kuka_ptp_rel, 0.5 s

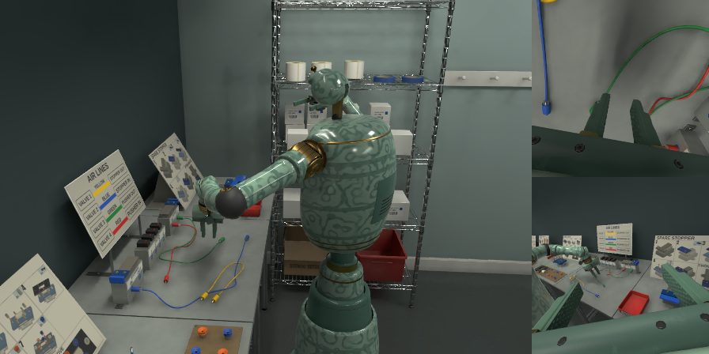R joints 18 66 29 115 -70 86 -60, 382 -312 457, 37 91 -17, 93 -37 1, 110. L joints 34 80 -46 121 96 -78 3, 384 356 73, 17 -16 -97, 84 54 6, 30. Torso joints 361. Base. Camera -651 1444 834, 55 -77 -34, -81 -58 0

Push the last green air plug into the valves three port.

R: PTP_REL {A1 0.08, A2 0.06, A3 0.01, A4 0.03, A5 0.04, A6 -0.02, A7 0.09}
L: PTP_REL {A1 4.10, A2 -9.67, A3 -3.52, A4 -4.60, A5 7.63, A6 0.37, A7 -19.78}
